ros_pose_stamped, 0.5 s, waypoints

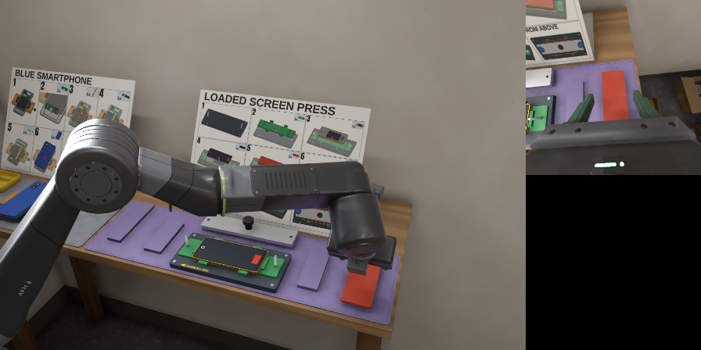R 617 -473 73, 59 14 -80, 23 -97 0, 72. Base. Camera -33 -709 677, 69 50 -52, 57 -82 -3
pose: {position: {x: 0.6169, y: -0.4731, z: 0.0727}, orientation: {x: -0.941, y: -0.111, z: -0.317, w: 0.038}}
gripper: {position: 0.0717}
base: {forward: 0.0000, left: 0.0000, turn_left: 0.000}

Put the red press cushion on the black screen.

pose: {position: {x: 0.6263, y: -0.4705, z: 0.0310}, orientation: {x: -0.941, y: -0.110, z: -0.317, w: 0.038}}
base: {forward: 0.0000, left: 0.0001, turn_left: 0.000}
